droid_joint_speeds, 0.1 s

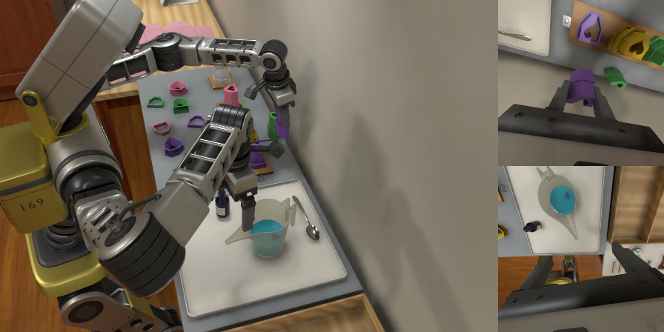R joints -4 123 27 127 -51 86 -135, 294 -276 1121, 0 0 -100, 0 -100 0, 110. L joints 94 5 -84 52 82 -89 37, 595 30 1024, 18 -2 -98, 15 99 1, 41. Torso joints 416. Base. Camera 45 -815 1806, 33 63 -70, 89 -46 1

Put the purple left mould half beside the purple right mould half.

[0.00, 0.00, 0.00, 0.00, 0.00, 0.00, 0.00, 0.00, 0.02, 0.41, 0.26, 0.53, 0.22, -0.17, -1.47, 0.71, 0.000, 0.000, 0.000, 0.00]
